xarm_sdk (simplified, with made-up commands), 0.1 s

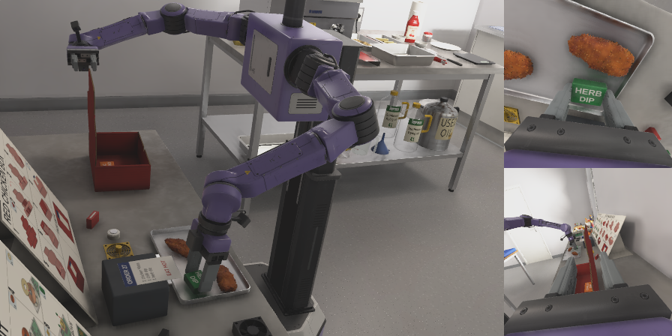R 630 -168 1104, 1 100 -2, 100 -1 -3, 42. L 456 580 867, 16 3 -99, -19 98 0, 55. Base. Camera 755 1462 1603, -36 -82 -44, -93 34 13
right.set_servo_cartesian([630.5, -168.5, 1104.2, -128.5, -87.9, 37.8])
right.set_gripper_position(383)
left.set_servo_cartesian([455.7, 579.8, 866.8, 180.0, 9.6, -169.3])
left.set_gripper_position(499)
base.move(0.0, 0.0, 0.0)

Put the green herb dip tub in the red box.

right.set_servo_cartesian([630.4, -168.5, 1104.2, -128.4, -87.9, 37.7])
left.set_servo_cartesian([455.8, 579.8, 876.6, 179.9, 9.8, -169.3])
left.set_gripper_position(439)
base.move(0.2, 0.0, 0.0)
